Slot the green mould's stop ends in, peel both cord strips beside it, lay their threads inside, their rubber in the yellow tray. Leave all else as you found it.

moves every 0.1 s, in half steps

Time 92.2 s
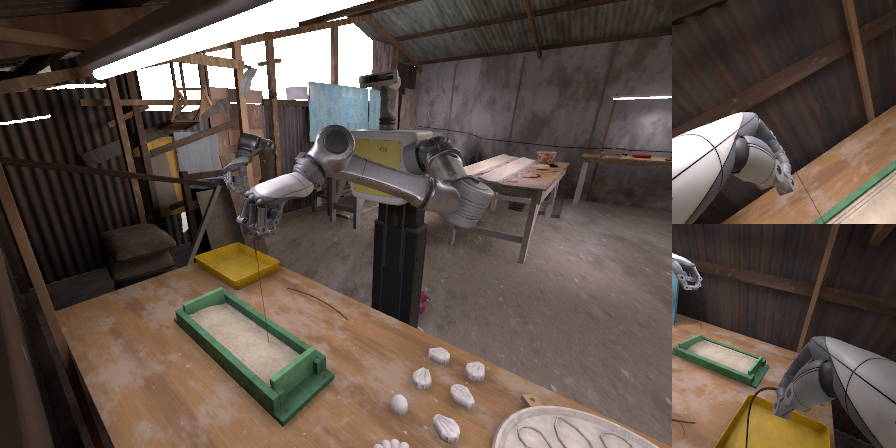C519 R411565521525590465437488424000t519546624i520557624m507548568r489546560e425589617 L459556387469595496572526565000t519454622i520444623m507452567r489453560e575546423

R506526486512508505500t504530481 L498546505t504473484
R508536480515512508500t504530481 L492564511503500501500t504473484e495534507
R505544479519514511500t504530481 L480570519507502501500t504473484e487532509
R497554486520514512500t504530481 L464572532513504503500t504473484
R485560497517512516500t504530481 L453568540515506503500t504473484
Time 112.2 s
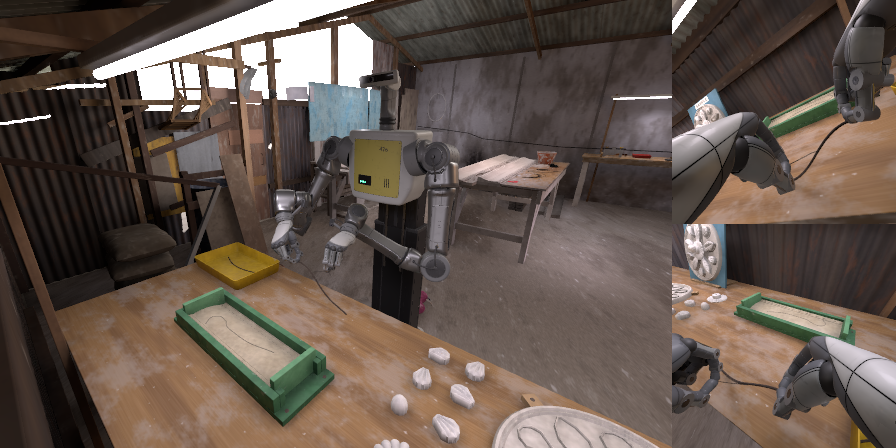C519 R465617486547587486450513414000t519545624i520557624m507548568r488546560e456617590 L492621474476592470534537586000t519453622i520443623m507451568r489454560e588626495

Rt504530481 Lt503473484
Rt504530481 Lt503473484
Rt504530481 Lt503473484
Rt504530481 Lt503473484
R501496502499502503500t504530481 L502496499500502500500t503473484
R495490507497502504500t504530481 L498488487499508498500t503473484
R485482514496504505500t504530481 L493478472499516498500t503473484
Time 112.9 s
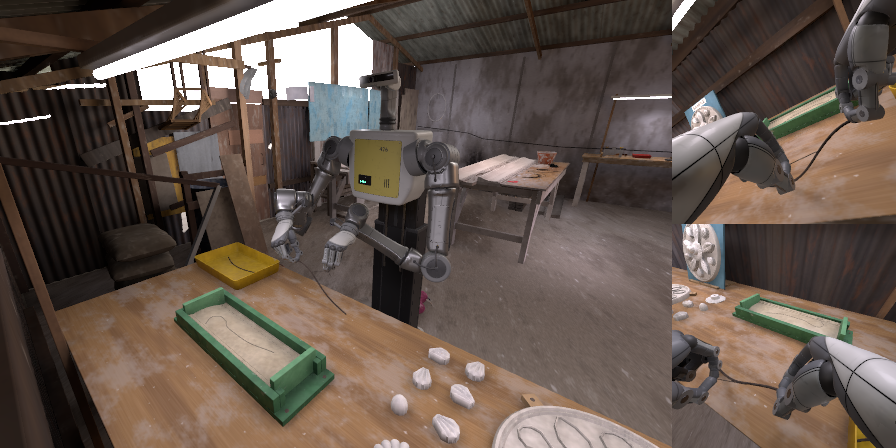C519 R464616487545588484449511415000t519545624i520557624m507548568r488546560e456617590 L491619472475592471537537585000t519453622i520443623m507451568r489454560e588626494

R473472523494506505500t504530481 L486466455499526498500t503473484e508478433
R466464526493506508500t504530481 L483456441497534499500t503473484e515468411
R460458532493506508500t504530481 L482448433497540499500t503473484e519458401
R459456534495506507500t504530481 L481444431499540498500t503473484e519450401
R455452539495506507500t504530481 L477438424499536498500t503473484e513442399
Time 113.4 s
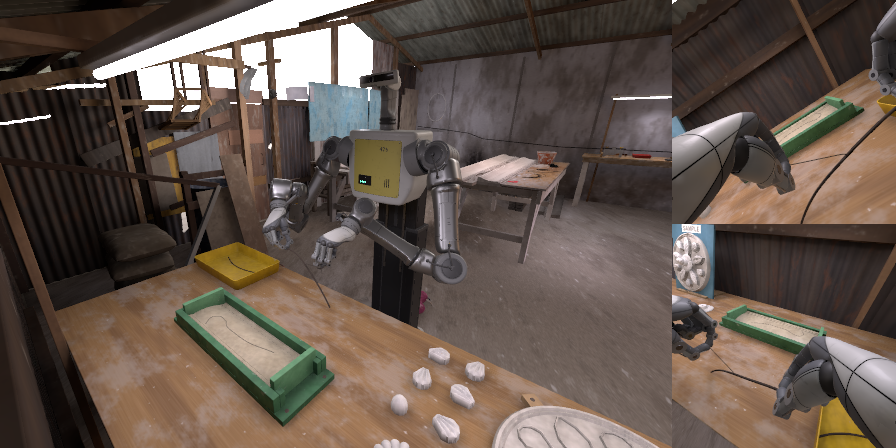C519 R454606494539589477444503417000t519545624i520557624m507548568r488546560e452615596 L486608457469593478562537569000t519453622i520443623m507451568r489454560e591617473

R451448541495504507500t504530481 L473432417498532501500t503473484e505436401
R446446543495504507500t504530481 L472428411498522501500t503473484e495436411
R445444542494504505500t504530481 L471428412498512501500t503473484e483436423
R446444543494506505500t504530481 L471428412498508501500t503473484
R444444544494506505500t504530481 L471428412498506501500t503473484
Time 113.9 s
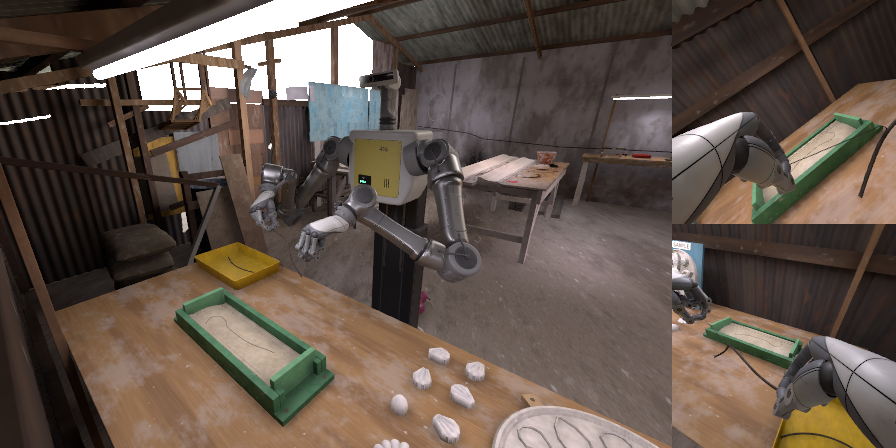C519 R439592504532590470440495420000t519545624i520557624m507548568r488546560e443609604 L478591435467593483573537558000t519453622i520443623m507451568r489454560e589601451

R445444546495506507500t504530481 L471426409501506502500t503473484
R444444544495506507500t504530481 L471426407501506502500t503473484
R446444543495506507500t504530481 L471428409498506501500t503473484
R448442543494504505500t504530481 L471428409498506501500t503473484
R446444543497502504500t504530481 L472428411499506503500t503473484
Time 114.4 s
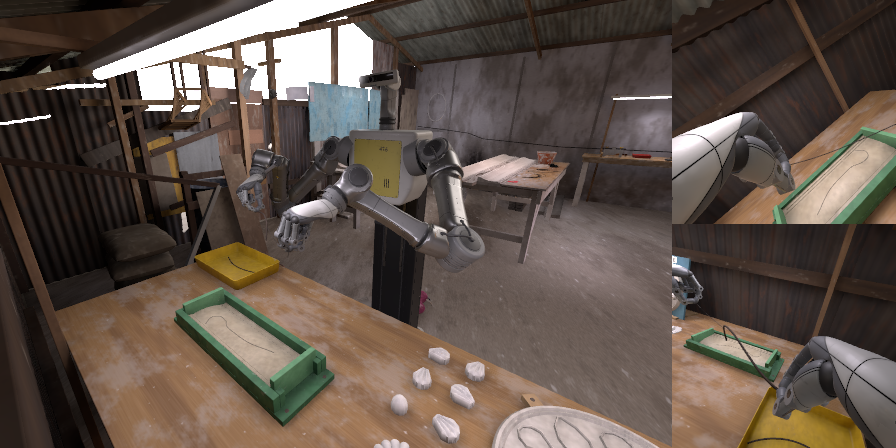C519 R424578514526590464437487423000t519545624i520557624m507548568r488546560e436602612 L469573411466593485576537554000t519453622i520443623m507451568r489454560e582584437

R443444543t504530481 L471428409499504503500t503473484
R445444542t504530481 L471430409498504501500t503473484
R448446540t504530481 L473432413498504501500t503473484
R458456533t504530481 L480442430498504501500t503473484
R470466524t504530481 L487458448t503473484
